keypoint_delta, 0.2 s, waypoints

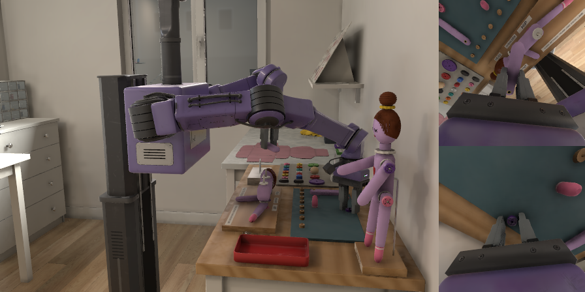R 382 417 1172, 0 100 0, -62 0 78, 31. L 154 244 1296, -4 100 2, -94 -3 -34, 22. Base. Camera 438, 0 19 98, 100 2 0

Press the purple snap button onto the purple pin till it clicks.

R500500500 L478513492518500516479499485 B500500500
